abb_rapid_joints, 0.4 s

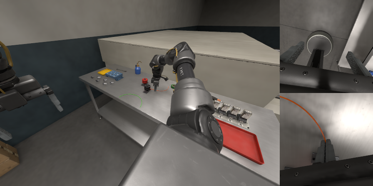R joints -49 116 7 66 -54 33 64, 405 -742 889, 0 0 -100, -43 90 0, 1. L joints 144 -7 -116 87 -57 55 -172, 456 -32 1165, 0 0 -100, 0 -100 0, 110. Torso joints 686. Camera 101 -71 1396, 47 -65 -60, -81 -58 0
T_ROB_R: MoveAbsJ [-48.5,116.2,6.5,65.6,-53.8,33.1,64.4], vmax, fine, tool0;
T_ROB_R: g_MoveTo 1.2;
T_ROB_L: MoveAbsJ [143.9,-6.9,-116.4,87.2,-57.5,54.9,-172.3], vmax, fine, tool0;
T_ROB_L: g_MoveTo 110.0;
Set_torso [686.3];

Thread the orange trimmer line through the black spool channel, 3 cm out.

T_ROB_R: MoveAbsJ [-53.2,118.5,11.4,62.8,-55.0,34.5,75.7], vmax, fine, tool0;
T_ROB_R: g_MoveTo 0.0;
